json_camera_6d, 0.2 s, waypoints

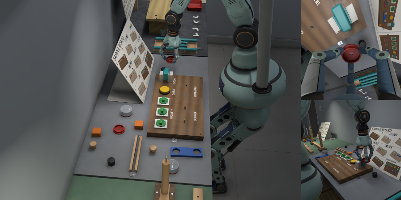R 114 -228 1994, -1 76 65, -44 -59 68, 44, tips 0 -29 146, 27 16 146, -26 15 146. Base. Camera 1982, 0 -77 -64
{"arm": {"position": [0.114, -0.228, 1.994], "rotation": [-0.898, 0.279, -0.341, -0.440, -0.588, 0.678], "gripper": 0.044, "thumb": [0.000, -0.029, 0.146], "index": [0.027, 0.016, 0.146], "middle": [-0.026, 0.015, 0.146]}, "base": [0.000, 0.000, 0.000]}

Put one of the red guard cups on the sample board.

{"arm": {"position": [0.118, -0.187, 1.944], "rotation": [-0.704, 0.453, -0.547, -0.710, -0.458, 0.535], "gripper": 0.030, "thumb": [0.000, -0.019, 0.143], "index": [0.013, 0.008, 0.141], "middle": [-0.013, 0.007, 0.141]}, "base": [0.000, 0.000, 0.000]}
